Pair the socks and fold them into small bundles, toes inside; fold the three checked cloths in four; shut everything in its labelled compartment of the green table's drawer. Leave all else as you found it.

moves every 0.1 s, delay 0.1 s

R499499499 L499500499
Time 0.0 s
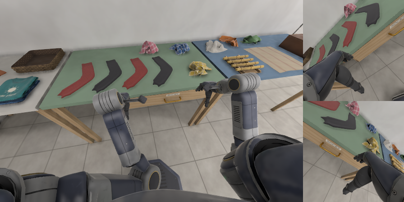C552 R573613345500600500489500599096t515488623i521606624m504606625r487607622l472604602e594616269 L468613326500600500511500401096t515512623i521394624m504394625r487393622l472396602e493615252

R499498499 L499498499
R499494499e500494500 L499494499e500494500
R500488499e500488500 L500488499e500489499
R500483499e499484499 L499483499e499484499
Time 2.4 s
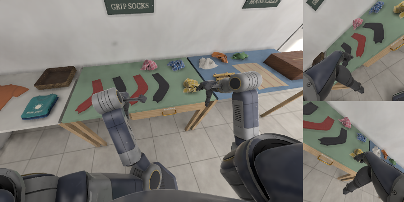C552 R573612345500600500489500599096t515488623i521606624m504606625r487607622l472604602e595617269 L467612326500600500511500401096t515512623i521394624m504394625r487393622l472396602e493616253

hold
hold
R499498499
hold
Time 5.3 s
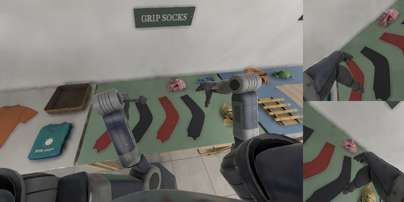C552 R573613345500600500489500599096t515488623i521606624m504606625r487607622l472604602e594616269 L468612326500600500511500401096t515512623i521394624m504394625r487393622l472396602e492615252

hold
hold
hold
hold
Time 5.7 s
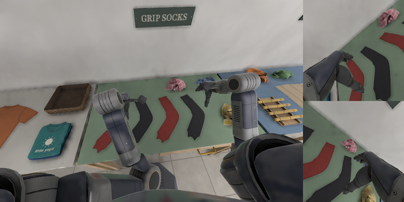C552 R573613345500600500489500599096t515488623i521606624m504606625r487607622l472604602e594616268 L467613326500600500511500401096t515512623i521394624m504394625r487393622l472396602e493615252

B500504501
B502515504
B503530508
R493498500 L493501500 B504542511
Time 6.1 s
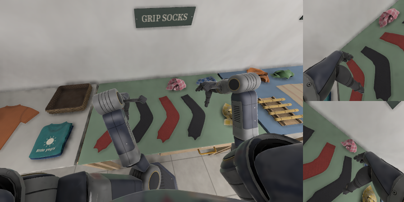C552 R572613346499600500489500599096t515488623i521606624m504606625r487607622l472604602e592616269 L467612326499600500511500401096t515512623i521394624m504394625r487393622l472396602e490615252

B505546512
B505541511
B503528508
hold
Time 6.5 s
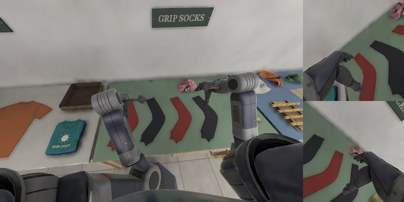C552 R573612345501600500489500599096t515488623i521606624m504606625r487607622l472604602e596616269 L468613326500600500511500401096t515512623i521394624m504394625r487393622l472396602e495615252

hold
hold
hold
hold
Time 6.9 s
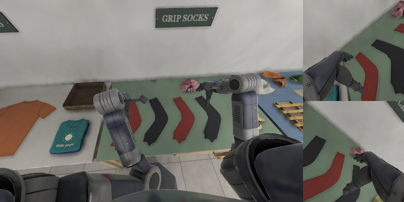C552 R573613346499600500489500599096t515488623i521606624m504606625r487607622l472604602e593616269 L468613326499600500511500401096t515512623i521394624m504394625r487393622l472396602e491615252

hold
hold
hold
hold
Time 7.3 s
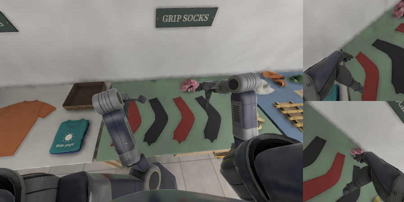C552 R573613346500600500489500599096t515488623i521606624m504606625r487607622l472604602e595616269 L468613326500600500511500401096t515512623i521394624m504394625r487393622l472396602e493615252

hold
R497504503t500505501i500496501m500495500r500495500l500497502 L506504497500502500500t500495501i500504501m500505500r500505500l500503502
R494509508500499500500t500512501i500488501m500488500r500488500l500491505 L514510495500504500500t500489501i500512501m500512500r500512500l500509505
R493514512500498500500t500512501i500487501m500488500r500488500 L522515493500506500500t500488501i500513501m500512500r500512500
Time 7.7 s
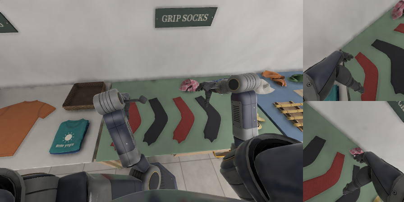C552 R572614346500600500489500599096t515489623i521604625m504605625r488605622l472604603e593616269 L469614326500600500510500400096t515511623i521395625m504395625r487394622l472396603e492616251

R493518515500497500500t500513500i500489500m500488500r500488500l501491504 L529519492500508500500t500487500i500511500m500512500r500512500l501509504
R493521517t500512500i500489500m500488500r500488500l501490503 L534521492500509499500t500488500i500511500m500512500r500512500l501510503
R492522517501498500500t500512500i500489500m500488500r500488500l500490502 L534522491500509499500t500488500i500511500m500512500r500512500l501510502
R491521518501497499500t500512500i500489500m500488500r500488500l500488501 L534522491500509500500t500488500i500511500m500512500r500512500l500512501
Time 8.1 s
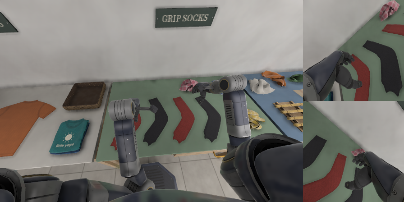C552 R570622353499600499486501599068t515506624i521588626m504589625r488589622l473591608e591618270 L481622323500600500499500400068t515494624i521412626m504411625r488411622l473409608e486622241

R491521518501497499500t500504500i500499500m500499500r500495500l500495500 L534521491501509500500t500496500i500501500m500501500r500505500l500505500e475513488
R491522518501498500500t501513498i500494499m500497499r500496500l500495500 L534521491501509499500t501486498i500506499m500503499r500504500l500505500e470515495
R491521517500498500500t500502500i500497500m500497500r500498500 L534522491500509499500t500497500i500503500m500503500r500502500e471513500
R492521517500497500500t500509499i500492499m500495499 L534522491500508499500t500491499i500508499m500505499e475510503
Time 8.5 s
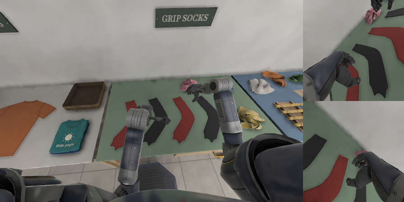C552 R566632362500600500482500598049t515517624i521580625m504581625r488579622l473581609e588619272 L497631320499600500485500401049t515483624i521420625m504419625r488421622l473419609e475628235

R493521518501497500500t499497500i500499500m500498500 L534521491500509500500t499504500i500501500m500502500e480507505
R492521518501498500500t500497500m500499500 L534521491500509500500t500503500m500501500e485505506
R492521518501498500500 L534521491500509499500e491503503
R491521518501498500500 L534522491500509499500
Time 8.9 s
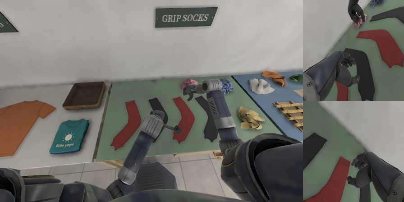C552 R563641370500600499478501597041t515520624i521575625m504577625r488577622l472579609e587619275 L512641316499600500472500404042t515481624i521425625m504423625r488423622l473421609e466631237

R491521517501498500500 L535521490500509499500
R492521517501497500500 L534521491501509499500
R492521518 L534521491501509499500
R492520518500498500500 L533521491500509500500
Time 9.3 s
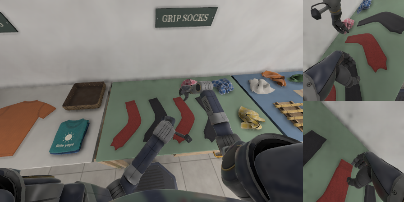C552 R560651378500600500474500597043t515518624i521576625m504576625r488577622l472579609e585618280 L528651312500600500459500409043t515482624i521424625m504424625r488423622l473421609e466631237

R493519516500498500500 L531519492500508500500
R494515513501498500500 L525515494501506499500
R495511509e499495508 L518511495501505499500
R497505504 L509506496
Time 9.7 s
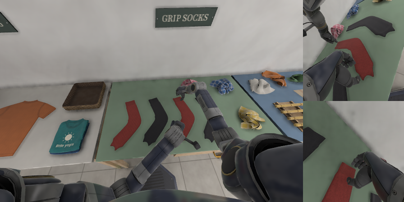C552 R557660386500600499471501596043t515518624i521576625m504576625r488577622l472579609e582616286 L541660309500600500448500414043t515482624i521424625m504424625r488423622l473421609e470630237

L502501498
hold
hold
hold
hold
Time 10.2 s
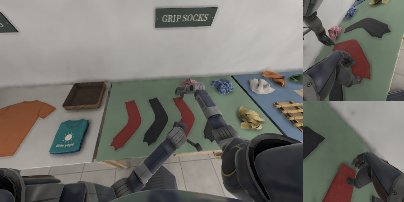C552 R556662387500600500471500596043t515518624i521576625m504576625r488577622l472579609e583615287 L544662308500600500446500416043t515482624i521424625m504424625r488423622l473421609e471629238

R499498498
R498498498 L498499498
hold
hold
hold
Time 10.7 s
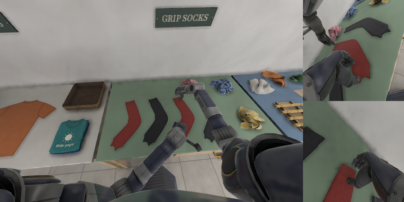C552 R556661387500600500471500596043t515518624i521576625m504576625r488577622l472579609e583615287 L543661308500600500446500416043t515482624i521424625m504424625r488423622l473421609e470630238

R500501498 L500501499
R500503498 L500504500
R500506498 L500506500
R500507498 L500507500
R500508497 L501508500
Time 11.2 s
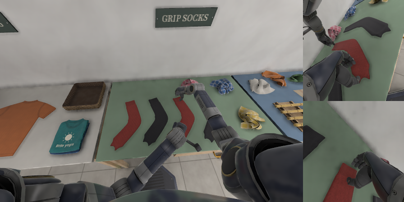C552 R556663387500600500471500596043t515518624i521576625m504576625r488577622l472579609e582616286 L544663308500600500446500416043t515482624i521424625m504424625r488423622l473421609e470630238

R500508497 L501509500
R500508497 L500509500
R500507498 L500507501
R500506498 L500506500
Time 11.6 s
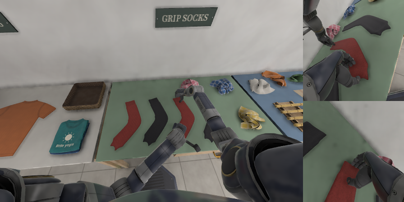C552 R557667386500600500471500596043t515518624i521576625m504576625r488577622l472579609e581617285 L544667309500600500446500416043t515482624i521424625m504424625r488423622l473421609e470630238

R499504498 L501504500
R499502499 L500502499
hold
hold
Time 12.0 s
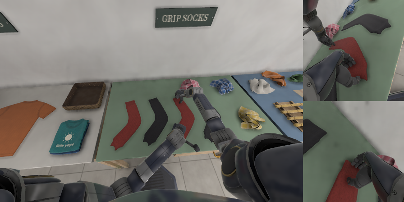C552 R557669386500600500471500596043t515518624i521576625m504576625r488577622l472579609e581617285 L545669309500600500446500416043t515482624i521424625m504424625r488423622l473421609e470630238

hold
R500501499 L499502499
R500503498m500500501 L499503499
Ri500501501 L499502499
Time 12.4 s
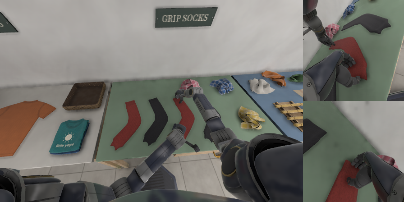C552 R557670386500600500471500596043t515517624i521576625m504576625r488577622l472579609e581617285 L545670309500600501446501416043t515482624i521424625m504424625r488423622l473421609e470630238

hold
R499503499
Rt499500501i500501500 Lm500500501
Rt500504501i500495500m500496500r500495500l500496500 Lt500497500i500503500m500504500r500504500l500503500
Ri500494500m500495500 Lt500496500i500504500r500505500l500504500
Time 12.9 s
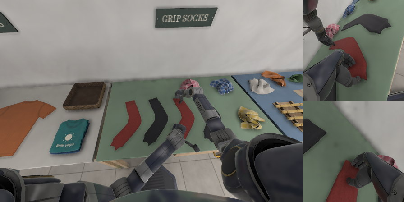C552 R557669386500600501471499596043t515517624i521575626m504576625r488577622l472579609e581617285 L545670309500600501446501416043t515482624i521424625m504424625r488423622l473421609e470630239

Rt500506500i500494500m500495500r500495500l500496500 Li500504500m500505500r500505500l500504500
Rt500506500i500493500m500495500r500495500l500495500 Lt500497500i500504500m500504500r500505500l500504500
Rt500506500i500493500m500495500r500495500 Lt500497500i500504500m500504500r500505500l500504500
Rt500506500i500493500m500495500r500495500l500495500 L499502499i500504500m500504500r500505500l500504500
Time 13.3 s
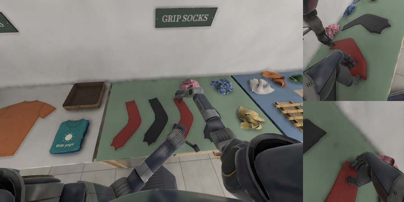C552 R557669386500600501471499596032t515521625i521568626m504569625r488570622l472572609e581617286 L545670309501600501446501416034t516478624i521428625m504429625r488430622l473427609e470630238

Rt500507499i500493499m500495500r500495500l500495500 Lt499497500i500504500m500504500r500505500l500504500
Rt500508499i500493499m500495500r500495500l500495500 Lt499497500i500504500m500504500r500505500l500505500
Ri500493499m500495500r500495500l500494500 Lt500497500i500504500m500504500r500505500l500505500
Rt500506500i500495500m500495500r500495500l500494500 Lt500497500i500504500m500504500r500505500l500505500
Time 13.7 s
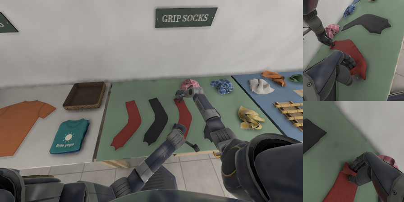C552 R557669386500600500471500596018t515527625i521560625m504562625r488563622l472566609e581617286 L545670310501600501446501416027t515474624i521432625m504434625r488436622l473432609e470630238

Rt500505500i500496500m500495500r500495500l500494500 Lt500497500i500505500m500504500r500505500l500505500
Rt500506500i500495500m500495500r500494500l501494500 Lt500496500i500505500m500504500r500505500l500505500
Rt500507499i500495500m500495500r500494500l501494500 Lt500496500i500505500m500504500r500505500l500505500
Rt500507499i500495500m500495500r500494500l500494500 Lt500496500i500506500m500505500r500505500l500505500
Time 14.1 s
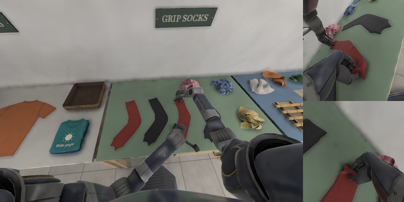C552 R557669386500600500471500596009t515531625i521554625m504556625r488557622l472559609e581617286 L545670310501600501446501416019t515471624i521436626m504438625r488442622l472439609e470630239

Rt500507499i500495499m500495500r500494500l500494500 Lt500496500i500506500m500505500r500506500l500506500
Rt500507500i500495499m500495500r500494500l500494500 Lt500496500i500507499m500505500r500506500l500506500
Rt500502500i500496499m500495500r500495499l500495500 Lt500496500i500507499m500505500r500506500l500506500
Rt500504499i500499500m500499500 Lt500496500i500507499m500505500r500505500l500506500
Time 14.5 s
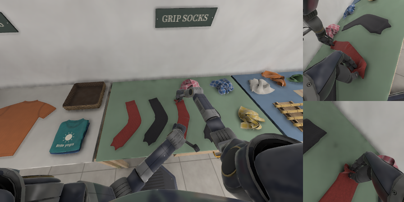C552 R557669386500600500471500596001t515534626i521550626m504551626r488549622l472551610e581617286 L545670310501600501447501416009t515466624i521441626m504443625r488449622l472446610e470630239

Rt501518494i499492497m500496498 Lt500496500i500506500m500505500
Rt503530488i498486494m500493496 Lt500495500i500506500m500505500
Rt504537483i498481491m501491495 Lt500495500i500507499m500506500
Lt500494500i500508498m500506499
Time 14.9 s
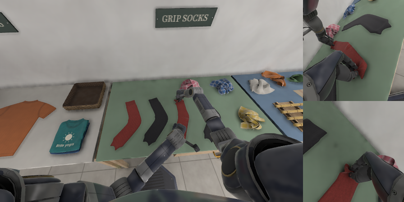C552 R557669386500600500471500596000t514535625i519550625m503549625r488547621l472549610e581617286 L545670310501600501447501416001t515463625i521446627m504448626r488453622l472451610e470630239

Lt500493500m500502499
Lt500491497i500506498m500504498
Lt502478491i499513495m501507496
Lt504467484i498519492m501511495
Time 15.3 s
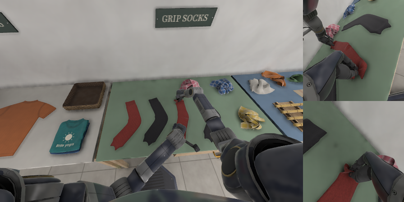C552 R557669386500600500471500596000t515536625i520550625m505549625r488547621l472549610e581617286 L545670310501600501446501416000t515462626i522449626m504450626r488453622l472451610e470630239

Lt504464482i497520490m501512494
hold
hold
hold
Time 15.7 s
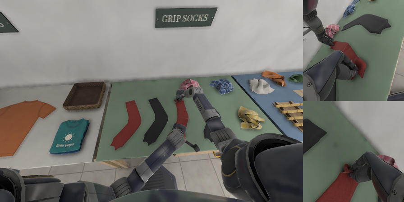C552 R557669386500600500471500596000t515535625i520550625m505549625r488547621l472549610e581617286 L545670310500600501446501416000t514459625i521451625m502451626r488453622l472451610e470630239

R499502498
hold
L498502499
Li498519491m503510495
hold
hold
hold
hold
hold
R499501499
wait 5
R500500499 L499501499
R500498499 L499499499
R499495499 L499495499
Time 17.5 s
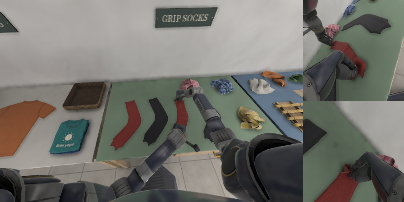C552 R557669386500600500471500596000t515536625i520550625m505549625r488547621l472549610e581617285 L545670309500600501446501416000t514459624i521451625m502451626r488453622l472451610e470630238

R499491499 L499490499
R500487498 L499486499
R500483497 L500483500m503511494e509497499
R500480496 L501480501
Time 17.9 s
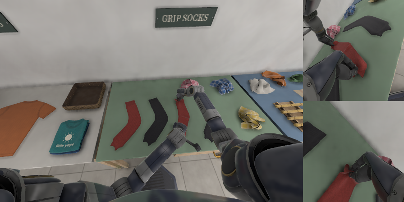C552 R557665385500600500471500596000t515536625i520550625m505549625r488547621l472549610e582617285 L545665309500600500446500416000t514458624i521451625m502451626r488453622l472451610e470630238

R500477495 L502477502
R501473494 L502474504
R501470494 L502471505
R501468493e510492502 L502468505
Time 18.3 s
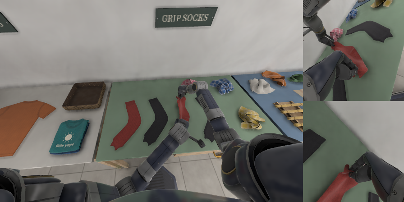C552 R558655383500600500471500596000t515536625i520550625m505549625r488547621l472549610e583616284 L546654311500600500446501416000t514458624i521451625m502451626r488453622l472451610e475628239

R501468492 L503468505
R502472492 L503472504
R500478494 L502479503
R500487497 L500488501
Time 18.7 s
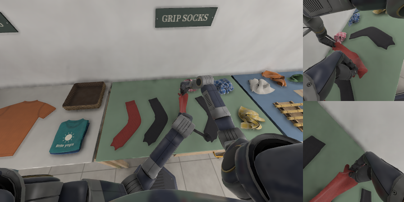C552 R558642381500600500471500596000t515536625i520550625m505549625r488547621l472549610e587614285 L547642313500600500446500416000t514458624i521451625m502451626r488453622l472451610e482624241

hold
R499499499
hold
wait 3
R492497498 L491498499
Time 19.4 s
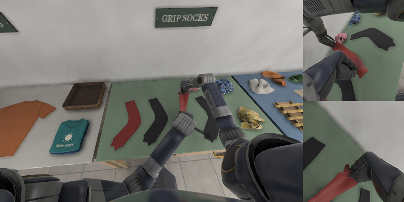C552 R558640380500600500471500596000t515536625i520550625m505549625r488547621l472549610e588613285 L548640314500600500446500416000t514458624i521451625m502451626r488453622l472451610e484623242

R482496498 L482496498
R473494497 L473494497
R466493496 L467493496e487507495
R463493495 L464494495
